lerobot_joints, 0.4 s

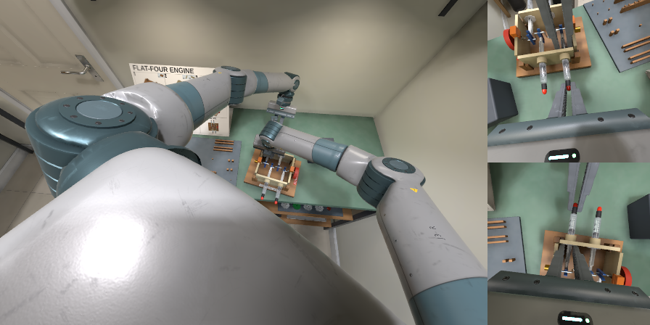R joints 62 -14 -108 71 -128 68 75, 499 242 74, 23 10 -97, 39 -92 0, 21. L joints 58 24 -79 39 92 -91 35, 603 286 68, -47 -20 -86, -39 92 0, 11. Torso joints 927. Base. Head 42 63. Camera 104 44 832, 34 30 -89, 66 -75 0
{"right_j1.pos": 61.9, "right_j2.pos": -14.4, "right_j3.pos": -108.2, "right_j4.pos": 70.8, "right_j5.pos": -128.1, "right_j6.pos": 67.8, "right_j7.pos": 75.3, "right_grip.pos": 17, "left_j1.pos": 58.4, "left_j2.pos": 24.5, "left_j3.pos": -78.8, "left_j4.pos": 39.3, "left_j5.pos": 91.6, "left_j6.pos": -90.8, "left_j7.pos": 35.0, "left_grip.pos": 9, "t1.pos": 927.2, "forward.pos": 0.0, "left.pos": 0.0, "turn_left.pos": 0.0, "pan.pos": 41.7, "tilt.pos": 62.8}

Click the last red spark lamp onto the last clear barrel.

{"right_j1.pos": 61.9, "right_j2.pos": -14.2, "right_j3.pos": -108.4, "right_j4.pos": 71.5, "right_j5.pos": -128.8, "right_j6.pos": 67.9, "right_j7.pos": 76.1, "right_grip.pos": 17, "left_j1.pos": 58.7, "left_j2.pos": 23.9, "left_j3.pos": -78.9, "left_j4.pos": 37.9, "left_j5.pos": 91.3, "left_j6.pos": -90.6, "left_j7.pos": 34.2, "left_grip.pos": 0, "t1.pos": 927.1, "forward.pos": 0.2, "left.pos": -0.1, "turn_left.pos": 0.0, "pan.pos": 41.6, "tilt.pos": 62.8}
